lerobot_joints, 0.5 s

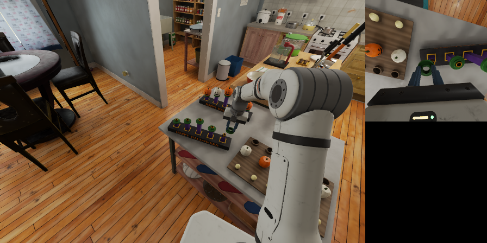R joints -20 34 95 0 51 16, 591 197 162, -1 0 -100, -7 100 0, 27. Torso joints 551. Base. Camera -4 188 745, 63 33 -71, 46 -89 0
{"j1.pos": -20.4, "j2.pos": 34.3, "j3.pos": 94.9, "j4.pos": -0.1, "j5.pos": 51.1, "j6.pos": 16.5, "grip.pos": 24, "t1.pos": 550.9, "forward.pos": 0.0, "left.pos": 0.0, "turn_left.pos": 0.0}

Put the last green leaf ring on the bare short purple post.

{"j1.pos": -22.2, "j2.pos": 39.2, "j3.pos": 92.8, "j4.pos": 0.6, "j5.pos": 48.0, "j6.pos": 17.8, "grip.pos": 0, "t1.pos": 551.0, "forward.pos": 0.0, "left.pos": 0.0, "turn_left.pos": 0.0}
